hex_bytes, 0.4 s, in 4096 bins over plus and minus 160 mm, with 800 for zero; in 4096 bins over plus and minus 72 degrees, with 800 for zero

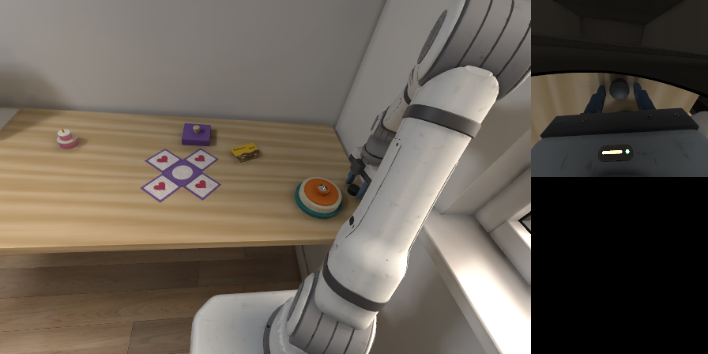R 359 560 546, 0 100 0, 31 0 -95, 50. Camera 579, 10 71 70, 99 -14 0

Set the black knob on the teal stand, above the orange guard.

8007FE803800800800C74
